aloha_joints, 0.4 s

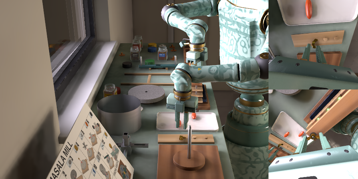R joints 97 -3 -93 94 121 -103 3, 372 97 165, -1 3 -100, -81 -58 -1, 41. L joints 75 48 -76 77 107 -100 -70, 552 338 72, 1 -1 -100, -77 63 -2, 20. Torso joints 318. Base. Camera 1071 1487 774, -26 -88 -40, -95 29 -4
[1.317, 0.833, -1.323, 1.352, 1.875, -1.751, -1.217, 0.18, 1.687, -0.049, -1.630, 1.638, 2.109, -1.790, 0.055, 0.37, 0.318, 0.000, 0.000, 0.000]

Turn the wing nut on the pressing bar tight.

[1.318, 0.833, -1.323, 1.352, 1.876, -1.752, -1.217, 0.18, 1.828, -0.077, -1.761, 1.636, 2.150, -1.604, 0.872, 0.29, 0.318, 0.000, 0.000, 0.000]
